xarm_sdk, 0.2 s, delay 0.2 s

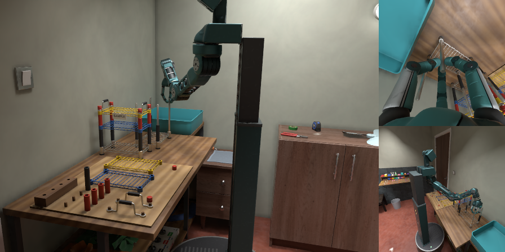R 333 -523 250, -1 1 -100, 7 100 1, 10, tips 0 -12 152, 13 7 152, -11 6 153. Base. Camera 17 1510 603, 9 -97 -24, -100 -9 2
arm.set_servo_cartesian([332.6, -522.6, 249.9, 179.3, -0.5, 175.8])
arm.set_gripper_position(56)
arm.move_thumb(0.0, -12.0, 152.1)
arm.move_index(12.9, 7.5, 152.4)
arm.move_middle(-10.9, 6.3, 152.7)
base.move(0.0, 0.0, 0.0)

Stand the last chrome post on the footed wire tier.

arm.set_servo_cartesian([338.3, -516.0, 305.5, 179.4, -0.5, 176.3])
arm.set_gripper_position(140)
arm.move_thumb(0.0, -21.5, 152.1)
arm.move_index(20.5, 11.8, 152.3)
arm.move_middle(-19.1, 11.2, 152.3)
